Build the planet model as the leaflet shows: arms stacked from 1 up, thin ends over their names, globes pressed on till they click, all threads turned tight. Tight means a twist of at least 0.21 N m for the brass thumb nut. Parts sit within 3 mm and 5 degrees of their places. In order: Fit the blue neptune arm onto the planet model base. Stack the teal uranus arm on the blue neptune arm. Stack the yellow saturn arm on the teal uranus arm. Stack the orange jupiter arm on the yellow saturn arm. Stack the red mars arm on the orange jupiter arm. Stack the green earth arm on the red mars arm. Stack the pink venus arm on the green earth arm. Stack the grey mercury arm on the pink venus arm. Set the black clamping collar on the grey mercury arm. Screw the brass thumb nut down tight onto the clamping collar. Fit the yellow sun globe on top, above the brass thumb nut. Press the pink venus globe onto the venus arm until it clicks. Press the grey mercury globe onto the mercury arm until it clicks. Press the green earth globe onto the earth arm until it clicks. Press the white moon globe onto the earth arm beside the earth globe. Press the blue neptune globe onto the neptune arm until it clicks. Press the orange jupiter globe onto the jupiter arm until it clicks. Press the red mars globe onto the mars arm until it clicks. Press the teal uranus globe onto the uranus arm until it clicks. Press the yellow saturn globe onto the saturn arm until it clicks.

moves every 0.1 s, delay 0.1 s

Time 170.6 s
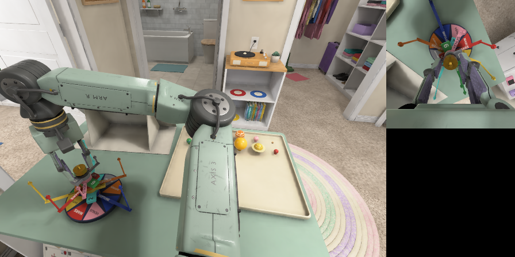C537 R421595331500600500436500423040e509554331

R500500500500467500500
R500500500500489500500
R500500500
R500500500500500500483
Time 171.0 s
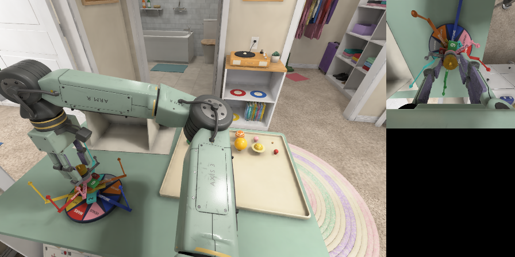C537 R421595331500600500480500402040e508558332

hold
R500500500
hold
hold
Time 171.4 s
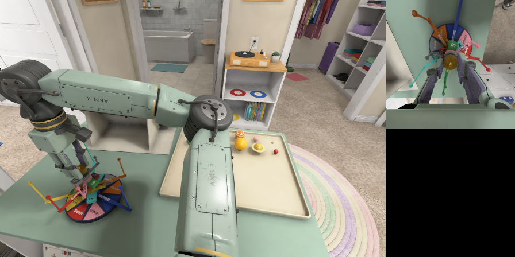C537 R421595331500600500481500402030e508558332

hold
hold
R500500500500500500490
hold
